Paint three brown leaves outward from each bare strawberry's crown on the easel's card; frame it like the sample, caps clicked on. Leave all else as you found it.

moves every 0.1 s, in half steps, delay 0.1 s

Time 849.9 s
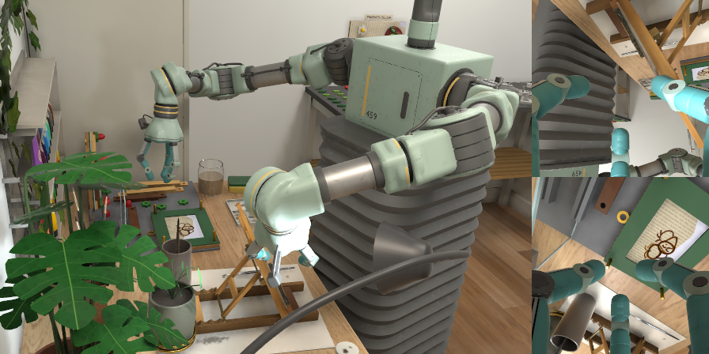C524 R439641562495598482595510529032t500476647i521512647m479512646e474599634 L517628463513575565410536477061t500539647i533481646m467481646e576564439

R394498483499500489500
R430514494500500494500
R468510500
hold
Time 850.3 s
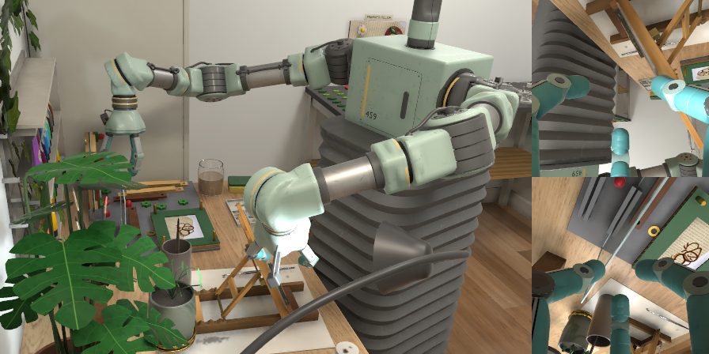C524 R420638558504598481595502530032t500476647i521512647m479512646e469595617 L517629463513574565410536477061t500539647i533481646m467481646e576564439

hold
hold
hold
hold
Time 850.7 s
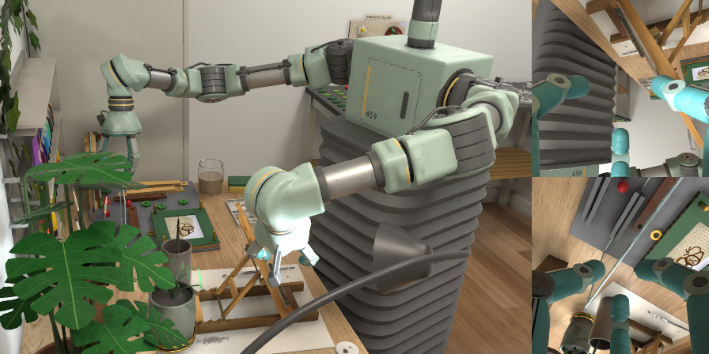C524 R420638558503598481595503530032t500476647i521512647m479512646e469596616 L517628463513575565410536477061t500539647i533481646m467481646e576564439

R503512497
R504526493
R505538491
R505538491
